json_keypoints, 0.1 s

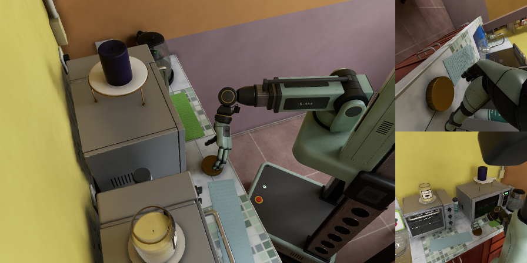R 410 340 73, 35 40 -85, -75 66 0, 96, tips 15 -12 123, 21 106 124, 4 106 125, -13 107 122. Camera 165 979 1098, 27 -55 -79, -89 -45 1
{"arm": {"points": [368.2, 292.4, 174.5, 453.8, 301.5, 72.8, 366.8, 378.2, 72.6], "thumb": [15.0, -12.0, 123.1], "index": [21.1, 105.7, 124.2], "middle": [4.0, 106.3, 125.3], "ring": [-12.5, 106.7, 121.6]}}

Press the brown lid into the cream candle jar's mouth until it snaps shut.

{"arm": {"points": [368.2, 292.7, 173.9, 453.7, 301.7, 72.1, 366.7, 378.5, 71.9]}}
